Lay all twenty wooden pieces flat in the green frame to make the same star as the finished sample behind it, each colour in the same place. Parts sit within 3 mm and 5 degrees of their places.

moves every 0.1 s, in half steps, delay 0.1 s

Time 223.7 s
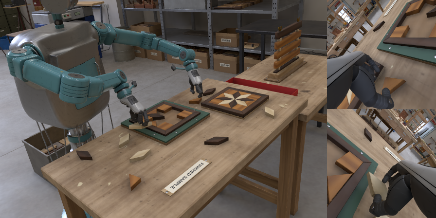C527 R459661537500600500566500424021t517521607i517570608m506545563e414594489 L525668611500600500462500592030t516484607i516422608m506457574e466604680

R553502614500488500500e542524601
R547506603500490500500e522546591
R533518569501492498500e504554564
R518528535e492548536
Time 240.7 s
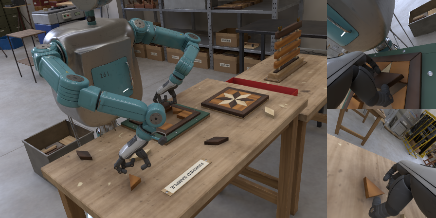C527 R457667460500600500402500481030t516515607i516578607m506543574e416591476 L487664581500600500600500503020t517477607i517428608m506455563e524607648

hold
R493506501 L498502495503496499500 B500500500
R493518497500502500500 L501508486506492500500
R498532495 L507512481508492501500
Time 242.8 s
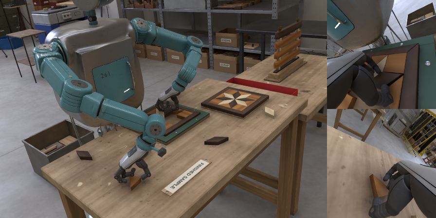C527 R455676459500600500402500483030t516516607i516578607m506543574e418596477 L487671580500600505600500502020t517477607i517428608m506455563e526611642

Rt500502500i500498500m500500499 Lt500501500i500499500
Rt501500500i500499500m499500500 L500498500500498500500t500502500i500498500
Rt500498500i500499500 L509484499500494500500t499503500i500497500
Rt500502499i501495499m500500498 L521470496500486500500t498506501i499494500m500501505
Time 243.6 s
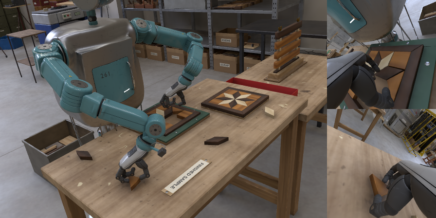C527 R455676459500600500402501483021t516520606i517570607m507543572e418596477 L497665578499600505597500526030t516484607i516422608m506456568e527606648

R500484500t501506498i501495498m500500497 L603500481498430499500
R501464503500498500500 L603500481498428499500m500500502
R507442516500490500500t500506498i501493498m500500497 L602500483499428497500
R516432536500476500500m500500497e496446488 L602500483499430497500
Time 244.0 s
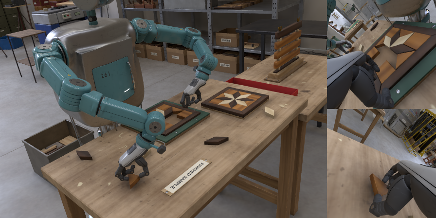C527 R456671460501600500402501481021t517522607i517571608m507543570e416592475 L521664574496600502567501575030t516484607i516422608m506457574e525601656

R530446566500456500500m500500497e515446500 L602500483499430497500
R539470591499440502500e531462515 L600500482499430497500
R544490604499432502500m500500497e540480525 L601500480499430497500
R546496605502430501500 L601500480499430497500e508494486
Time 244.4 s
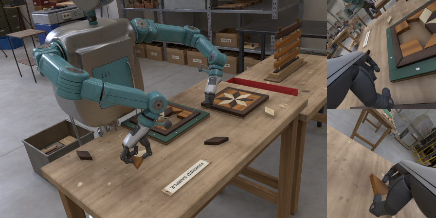C527 R461661472501600500411500454021t517522607i517571608m507544567e419584476 L540664571497600501527500596030t516484607i516422608m506456574e525600657

R546500607502430501500 L601502480501430498500
R547500607500430500500m500501498 L601500480501428496500
R547502607500430500500 L601500480501428496500
R546500605500430500500 L601500478499430497500
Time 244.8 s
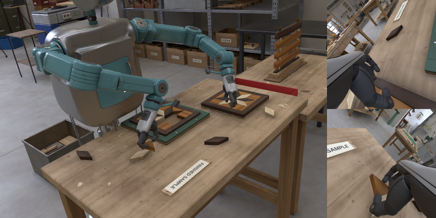C527 R471661495500600500446500416021t517522607i517571608m507544565e429582484 L562664567497600500475500597030t516484607i516422608m506456574e527600653

R546500605502430501500e537516543 L600500477501430498500
R546500605502430501500e527540539 L600500477501428496500
R546500605501430498500e521552539 L601500478503428497500
R546500605501430498500e519550540 L599500479503432497500
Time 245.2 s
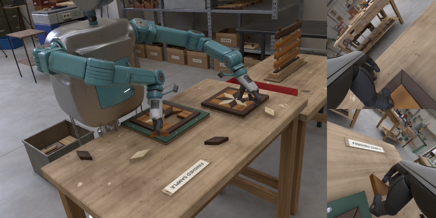C527 R482661521499600500502500400021t517522607i517571608m507545564e439588496 L586664562498600499426500567030t516484607i516422608m506456574e530604637

R546500607501430498500e516550541 L585508482501440496500
R546500605501430498500e513548542 L564514485501454496500
R544502600501434498500e509548542 L536516491503474497500
R540508589500440500500e504550538 L513516494503490499500
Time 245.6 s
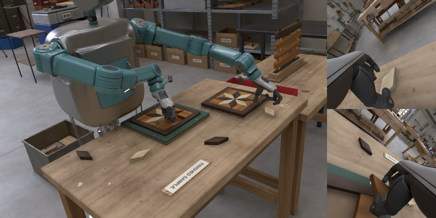C527 R490661540500600500546500411021t517522607i517571608m507545564e442596503 L602666560499600499407500536030t516484607i516422608m506456574e531605622

R527520561500460500500e497548529 L501512496
R515530532501478498500e491542516 L499506497501500498500
R504522510e491526505
R499510502 L500500500
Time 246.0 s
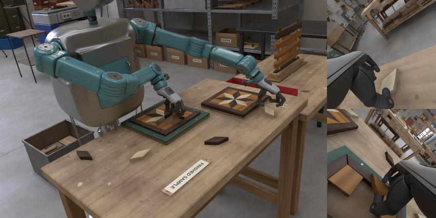C527 R496664554500600499571500430021t517522607i517571608m507545564e442605510 L604668559500600500405500531030t516484607i516422608m506456574e530606618

hold
hold
hold
hold
R499502504503500499500 L499508504500498500500
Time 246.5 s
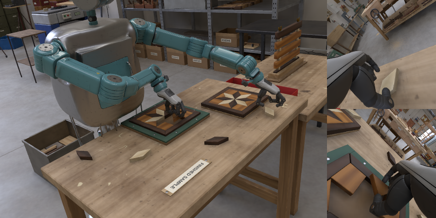C527 R496666555501600500572500430021t517522607i517571608m507545564e441607510 L604668559500600500405500531030t516484607i516422608m506456574e530606618

R498506506506500496500e490520498 L500516506500496500500
R496508505e486528499 L500528506
R497508503503500497500e488524502 L499534502500498500500
R499512502e490520503 L500530500
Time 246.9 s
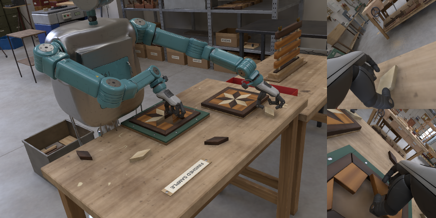C527 R496667556502600503572500430021t517522607i517571608m507545564e439610509 L604672560500600500404500530030t516484607i516422608m506456574e530607618

R500516500e491522505 L501518498
R501514498e491520505 L500508500
R501510498e491518505
R503508499e493516506
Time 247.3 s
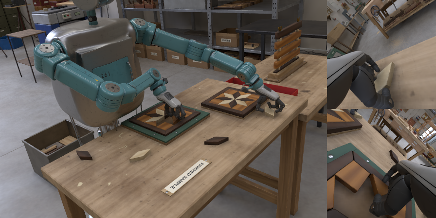C527 R496670555503600503572500430021t517522607i517571608m507545564e437615510 L604676560500600500404500529030t516484607i516422608m506456574e529609616

R503506499e493516506
R503504497e493514506
Re494512504
R501502498
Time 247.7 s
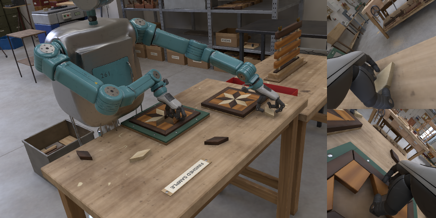C527 R496671555503600503571500430021t517522607i517571608m507545564e435618511 L604676560500600500404500529030t516484607i516422608m506456574e529609616

hold
hold
Rt500504499i501495498m500500499 Lt500498500i500503500
Rt500501500i500498500 Lt501492500i501508500
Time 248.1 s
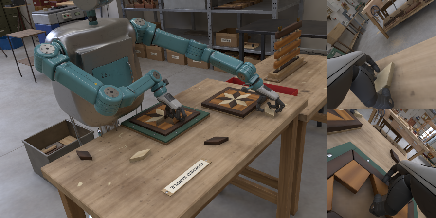C527 R497671555503600503572500430021t517522607i517571608m507545564e435618511 L604676560500600500404500529030t516484607i516422608m506456574e529609616

Rt500499500i500501500m500500501 Lt501495500i500501500
R500496500t500498500i500502500m500500501 Lt500497499i500502499m500500499
R495482491500504500500t500497500i500503500 Lt500498500i500504500m500500501
R485470479500506500500t499494501i499507500m500499504
